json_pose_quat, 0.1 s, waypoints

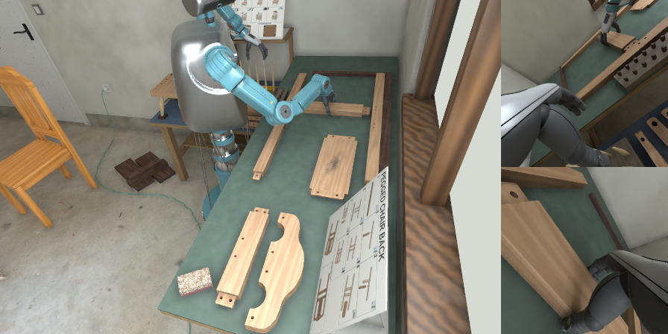R 569 -56 17, 22 -13 -97, 51 86 0, 69, tips 15 5 125, 21 88 125, 4 89 125. L 291 398 169, 0 0 -100, -91 42 0, 80, tips 15 0 124, 21 -95 125, 4 -95 125. Base. Camera 13 -1390 896, 6 76 -65, 97 -18 -13
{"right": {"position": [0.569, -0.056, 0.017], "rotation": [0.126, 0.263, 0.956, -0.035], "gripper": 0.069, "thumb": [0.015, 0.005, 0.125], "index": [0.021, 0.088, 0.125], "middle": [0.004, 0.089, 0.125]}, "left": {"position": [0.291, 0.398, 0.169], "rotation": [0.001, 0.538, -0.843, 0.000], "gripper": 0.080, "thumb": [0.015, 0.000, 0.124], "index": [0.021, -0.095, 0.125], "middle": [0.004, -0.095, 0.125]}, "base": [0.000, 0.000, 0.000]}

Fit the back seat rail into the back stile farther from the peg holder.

{"right": {"position": [0.570, -0.056, 0.017], "rotation": [0.126, 0.259, 0.957, -0.035], "gripper": 0.054, "thumb": [0.018, 0.050, 0.115], "index": [0.020, 0.058, 0.120], "middle": [0.004, 0.073, 0.122]}, "left": {"position": [0.292, 0.398, 0.169], "rotation": [0.002, 0.542, -0.840, 0.004], "gripper": 0.079, "thumb": [0.016, 0.000, 0.124]}}
